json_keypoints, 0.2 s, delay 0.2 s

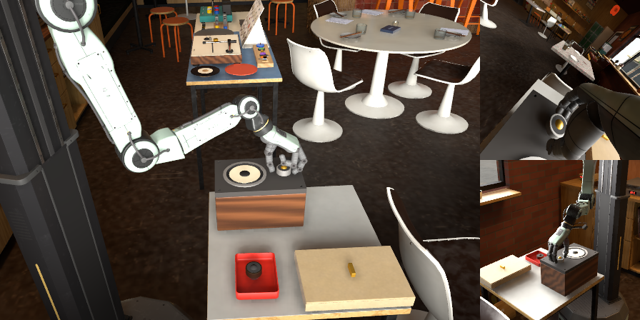R 517 332 181, 0 -1 -100, 98 19 0, 55, tips 20 19 148, 30 93 150, 9 93 150, -13 48 79. Base. Camera 635 -794 942, -19 82 -54, 98 22 -2
{"arm": {"points": [517.2, 333.2, 301.2, 480.5, 325.1, 181.3, 553.7, 339.5, 181.1], "thumb": [19.7, 19.0, 148.4], "index": [30.5, 92.7, 149.7], "middle": [8.6, 92.7, 149.7], "ring": [-13.2, 48.5, 79.3]}, "base": [0.0, 0.0, 0.000]}

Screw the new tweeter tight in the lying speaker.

{"arm": {"points": [517.1, 332.4, 300.5, 487.7, 309.8, 180.4, 546.4, 355.6, 180.5], "thumb": [19.7, 19.3, 148.4], "index": [30.5, 92.9, 149.7], "middle": [8.6, 92.1, 149.6], "ring": [-13.2, 49.0, 79.3]}}
